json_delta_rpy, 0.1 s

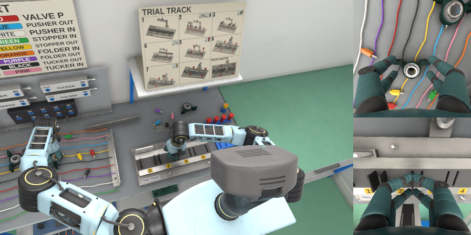R 385 -28 56, -1 -2 -100, 2 -100 2, 0, tips 19 -5 130, 19 8 130, -19 7 130, -19 -6 130. L 506 496 55, -8 19 -98, 93 37 0, 64, tips 19 40 131, 19 -40 131, -19 -40 131, -19 40 131. Base. Camera -3 254 1107, 46 -29 -84, -30 -94 15

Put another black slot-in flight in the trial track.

{}
